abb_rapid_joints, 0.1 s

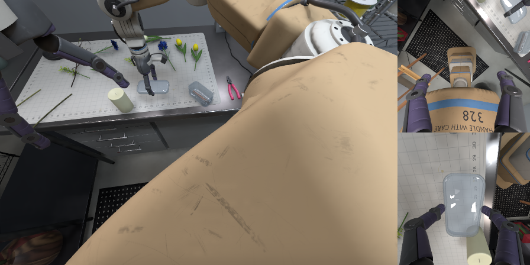R joints 103 23 -117 69 -72 18 9, 482 -281 93, 1 0 -100, -61 79 0, 69, tips 0 -44 146, 0 42 146. L joints 158 -17 -116 81 -40 69 -64, 281 -42 355, 0 0 -100, 0 -100 0, 126, tips 0 75 146, 0 -74 147. Torso joints 565. Camera 56 -51 532, 26 -35 -90, -79 -61 0
T_ROB_R: MoveAbsJ [102.8,22.9,-117.1,69.2,-72.5,18.0,8.6], vmax, fine, tool0;
T_ROB_R: g_MoveTo 69.1;
T_ROB_R: Set_thumb [0.0,-44.2,146.1];
T_ROB_R: Set_index [0.0,41.6,146.4];
T_ROB_L: MoveAbsJ [157.9,-16.9,-115.9,81.2,-40.4,69.3,-64.0], vmax, fine, tool0;
T_ROB_L: g_MoveTo 126.1;
T_ROB_L: Set_thumb [0.0,74.6,146.0];
T_ROB_L: Set_index [0.0,-74.1,146.5];
Set_torso [565.2];

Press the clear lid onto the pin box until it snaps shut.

T_ROB_R: MoveAbsJ [105.1,26.1,-119.1,75.0,-71.5,18.2,15.0], vmax, fine, tool0;
T_ROB_R: g_MoveTo 54.2;
T_ROB_R: Set_thumb [0.0,-26.8,144.2];
T_ROB_R: Set_index [0.0,16.9,142.5];
T_ROB_L: MoveAbsJ [158.0,-16.9,-116.0,81.1,-40.4,69.4,-64.1], vmax, fine, tool0;
